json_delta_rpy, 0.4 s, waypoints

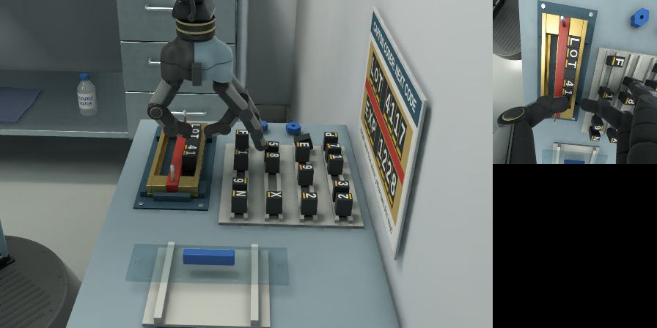R 663 207 79, -2 2 -100, 72 69 0, 18, tips 0 -22 158, 30 103 172, 0 19 160, -30 103 172. Base. Camera 1296 -446 572, -54 66 -52, 77 64 2

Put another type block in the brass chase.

{"arm": {"position": {"x": 90.2, "y": 70.3, "z": 10.0}, "rotation": {"roll": -0.8, "pitch": -4.2, "yaw": 41.8}, "grip": 0.11, "thumb": {"thumb_x": 0.0, "thumb_y": 1.0, "thumb_z": 0.0}, "index": {"index_x": 0.0, "index_y": 20.6, "index_z": -14.4}, "middle": {"middle_x": 0.0, "middle_y": 0.2, "middle_z": -0.1}, "ring": {"ring_x": 0.0, "ring_y": 20.7, "ring_z": -14.7}}, "base": {"forward": -0.7, "left": 0.0, "turn_left": 0.0}}
